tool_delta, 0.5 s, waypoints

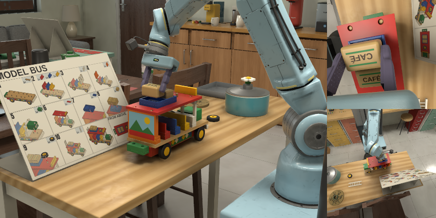R -49 277 1199, -30 88 -38, -80 -1 60, 55. Camera 485, 0 28 96, 100 0 0

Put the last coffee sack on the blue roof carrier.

R497499504500500501490
